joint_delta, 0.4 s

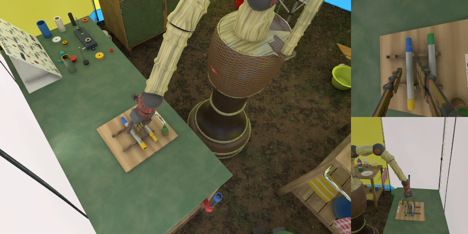R joints -15 42 32 76 -52 21 -35, 723 106 64, 33 -21 -92, -94 -16 -30, 41. Torso joints 343. Base. Camera 798 630 1000, -26 -44 -86, -88 48 2

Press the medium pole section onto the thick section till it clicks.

R507525508473481492513492 B500500500
